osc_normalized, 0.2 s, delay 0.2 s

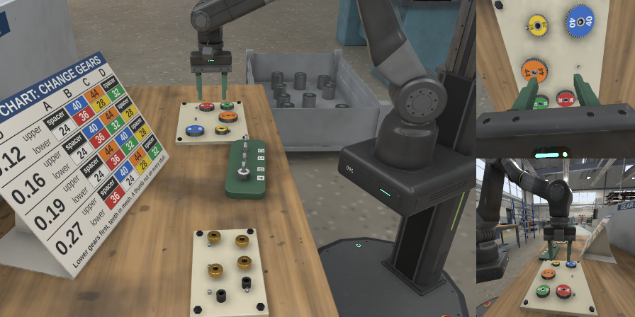R 442 -379 92, 0 1 -100, 90 -44 0, 56. Camera 924 622 529, -43 -75 -50, -87 49 0

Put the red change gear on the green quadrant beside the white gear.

[-0.045, -0.152, -0.094, 0.002, 0.001, 0.009, -0.02]
